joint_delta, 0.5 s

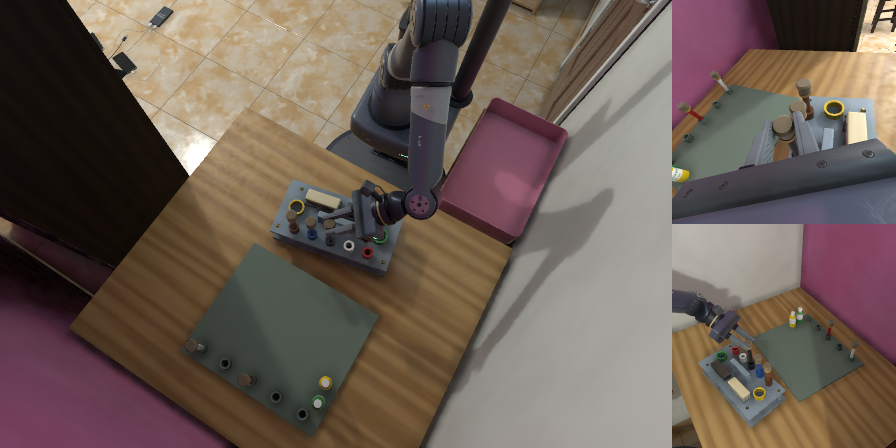R joints -26 33 97 -68 68 -56, 527 17 199, 44 -74 -51, -86 -51 0, 26. Torso joints 472. Base. Camera 824 168 1116, -31 -14 -94, -44 90 1

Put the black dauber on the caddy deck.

R500514508492492521494 B500500500
